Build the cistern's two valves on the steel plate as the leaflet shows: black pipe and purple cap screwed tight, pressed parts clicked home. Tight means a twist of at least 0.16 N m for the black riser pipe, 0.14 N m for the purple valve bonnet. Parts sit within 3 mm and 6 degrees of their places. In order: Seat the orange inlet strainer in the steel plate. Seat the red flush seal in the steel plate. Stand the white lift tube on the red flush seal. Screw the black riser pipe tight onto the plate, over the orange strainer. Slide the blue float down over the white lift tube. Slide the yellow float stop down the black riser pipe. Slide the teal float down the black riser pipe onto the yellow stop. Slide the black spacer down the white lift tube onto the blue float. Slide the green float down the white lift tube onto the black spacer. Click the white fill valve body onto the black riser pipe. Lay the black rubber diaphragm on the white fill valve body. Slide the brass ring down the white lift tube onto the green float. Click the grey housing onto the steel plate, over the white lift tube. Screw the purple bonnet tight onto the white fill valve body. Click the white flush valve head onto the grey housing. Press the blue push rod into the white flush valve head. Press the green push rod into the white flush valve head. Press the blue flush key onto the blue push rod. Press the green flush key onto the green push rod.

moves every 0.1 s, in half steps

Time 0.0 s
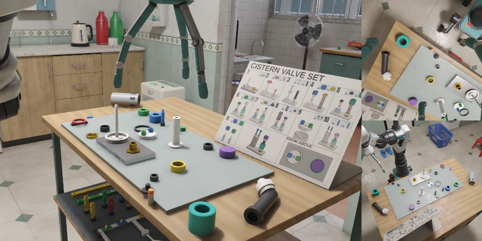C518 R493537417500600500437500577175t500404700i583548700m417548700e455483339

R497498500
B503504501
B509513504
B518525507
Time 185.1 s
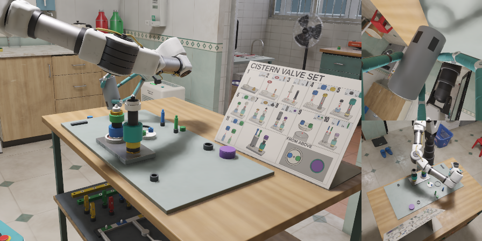C518 R433583580416553508490500400069t500455699i534521699m467519699e454536494

R495534438505500550500
R494536466
R494526485501500512500
hold
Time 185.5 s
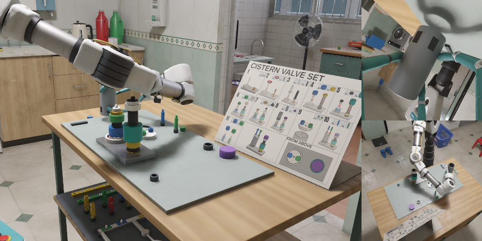C518 R433587572406533510490500401070t500455699i535520699m467519699e451543492

R496506498
hold
hold
hold
hold
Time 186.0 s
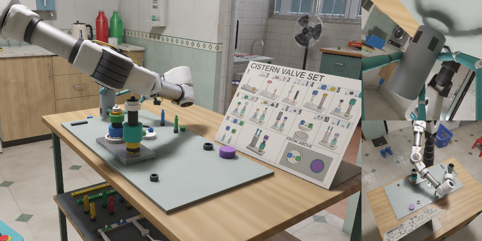C518 R433588572406533510490500401070t500455699i535520699m467519699e451543493

R494500499501500497500
R493502500500500493500
R490506500499500491500
R491506501498500489500
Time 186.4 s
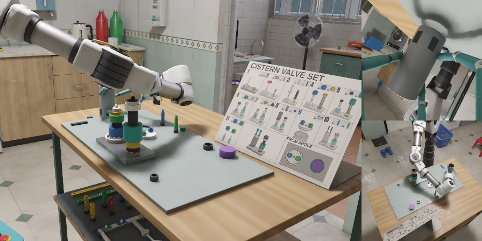C518 R432589572407536509490500401070t500455699i535520699m467519699e451543492

R491508501
R494508499
R497510499
R497512499
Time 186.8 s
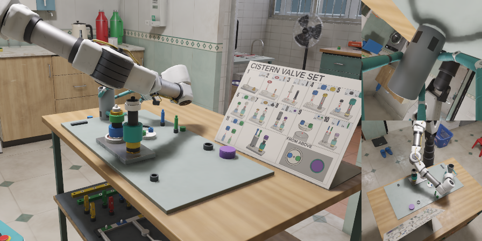C518 R432591572408538509490500400070t500455699i535520699m467519699e451543491

R497512499
R496510501
hold
R496496501
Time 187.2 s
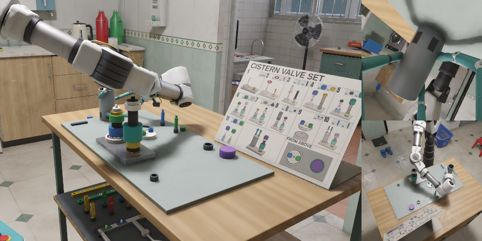C518 R432592572408538509490500401069t500455699i534520698m466519699e451544492

hold
hold
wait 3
R494496499t500507500i498495500m501496500
Rt500499500i500499500m500500501
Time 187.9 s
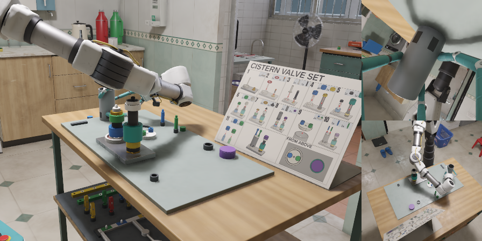C518 R432592572408538509490500401070t500455699i534520699m466519699e451543492

Ri501500500m499500500
Rt500499500i502501500m498501500
Rt500499500i502501500
Rt500498500i503501500m497501500
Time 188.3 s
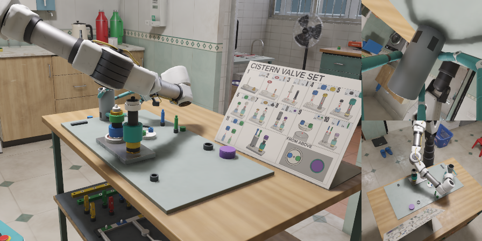C518 R431592572408538509490500401074t500452699i536522699m465520699e451543491

Rt500492500i510505500m490506500
Rt500487500i514507500m486509500
Rt500489500i512507500m487508500
Rt500496500i507504501
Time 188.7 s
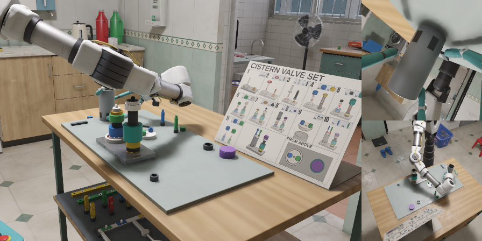C518 R431592572408538509490500401104t500440699i549529699m451528699e451543491

Rm497502500
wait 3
R506488498
R524474496
R538456496501500494500
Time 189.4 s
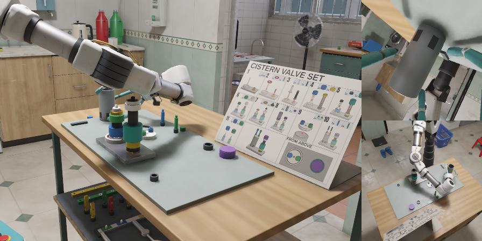C518 R433591572408538509490500401108t500439699i552530700m448530699e451543492

R545440496501498487500
R535428498502496467500
R511420502503494445500
R486418507505490419500
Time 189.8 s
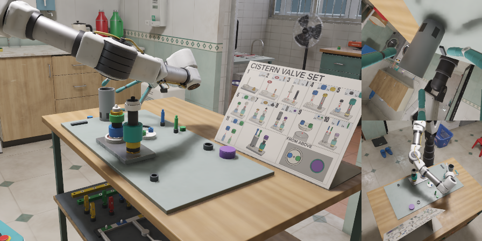C518 R439582572414550508492502400108t500439699i552530700m448530699e454535490

R462418511505486400500
R447426514504484391500
R440434514501482391500
R441450513499482399500
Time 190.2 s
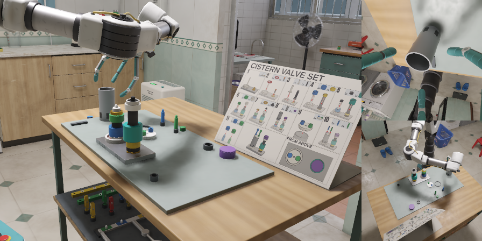C518 R435572573455589503503505400108t500439699i552530700m448530699e458520484

R449468513498484412500
R462488511498488433500
R474504508499492455500
R485510503499494477500
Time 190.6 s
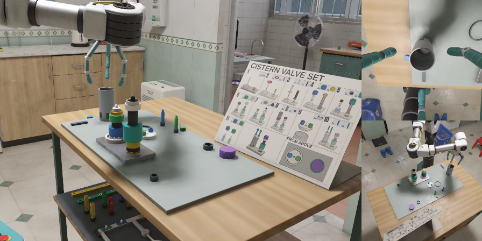C518 R431570575495600501512501401108t500439699i552530700m448530699e459514491

R492510498499496488500
hold
hold
hold
